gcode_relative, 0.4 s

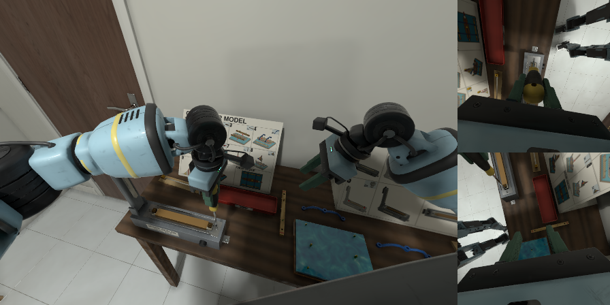R 391 -275 271, 22 41 -88, 89 -46 1, 50. L 402 -26 240, -1 -1 -100, -86 52 0, 33. Base. Head -10 41. Camera 108 -15 642, 74 -14 -66, -18 -98 0

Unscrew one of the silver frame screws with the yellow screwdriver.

T2 G91 G1 X0.6 Y-1.8 Z0.1 A-0.1 B-0.7 C-49.0 S0.0
